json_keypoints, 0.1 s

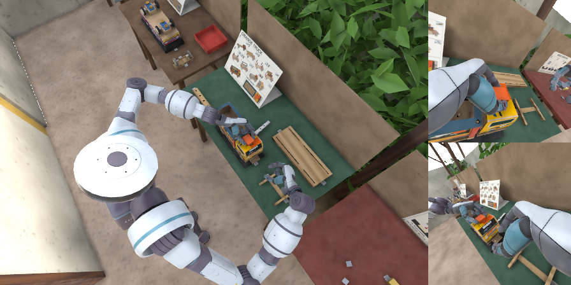R 569 -173 240, -39 66 -64, 86 50 0, 20, tips 21 29 153, 23 86 155, 9 54 93. L 598 52 194, 0 -80 -60, -100 0 0, 22, tips 23 -30 153, 22 -88 155, 9 -56 78. Base. Camera 197 -449 1574, 16 39 -91, 84 -54 -9
{"right": {"points": [615.4, -252.4, 317.3, 551.5, -183.2, 240.2, 586.5, -162.8, 240.1], "thumb": [21.3, 29.4, 152.9], "index": [22.7, 86.2, 154.7], "middle": [8.9, 54.4, 93.1]}, "left": {"points": [597.9, 147.4, 266.4, 577.0, 51.7, 193.9, 618.6, 51.7, 194.0], "thumb": [23.2, -30.1, 153.2], "index": [22.1, -88.2, 154.6], "middle": [8.6, -56.1, 78.3]}, "base": [0.0, 0.0, 0.000]}

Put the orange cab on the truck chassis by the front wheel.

{"right": {"points": [615.3, -252.3, 317.2, 551.5, -183.1, 240.1, 586.5, -162.7, 240.1], "thumb": [21.9, 29.5, 153.6], "index": [22.6, 86.0, 154.7], "middle": [8.9, 54.4, 93.2]}, "left": {"points": [596.6, 147.6, 258.3, 582.9, 51.9, 186.0, 609.9, 51.8, 186.0], "thumb": [25.3, -53.2, 147.1], "index": [25.2, -65.4, 148.6], "middle": [8.6, -55.3, 78.9]}}
